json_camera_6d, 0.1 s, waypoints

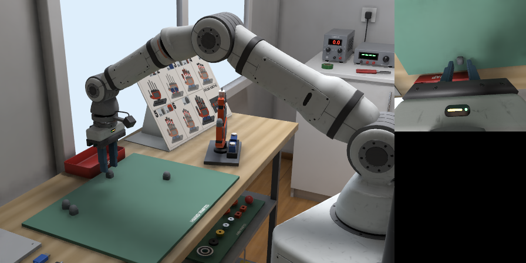R -246 93 1299, 1 93 35, -47 32 -82, 32. Base. Camera 600, 0 -93 -36
{"arm": {"position": [-0.246, 0.093, 1.299], "rotation": [0.883, 0.162, -0.441, -0.470, 0.316, -0.824], "gripper": 0.032}, "base": [0.000, 0.000, 0.000]}

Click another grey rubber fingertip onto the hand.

{"arm": {"position": [-0.246, 0.114, 1.307], "rotation": [0.884, 0.162, -0.439, -0.467, 0.316, -0.825], "gripper": 0.032}, "base": [0.000, 0.000, 0.000]}
